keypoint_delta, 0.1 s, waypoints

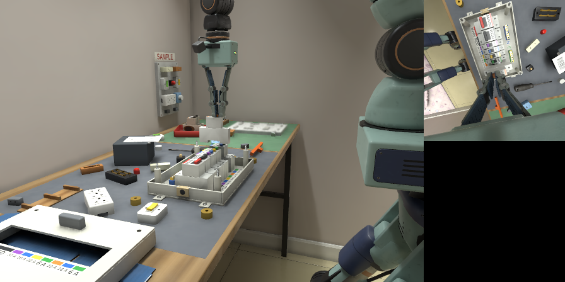R 17 123 877, 0 100 0, -93 0 36, 7. Base. Camera 1093, 0 23 97, 100 2 0

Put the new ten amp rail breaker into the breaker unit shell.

R500536502495500502508500497 B500500500
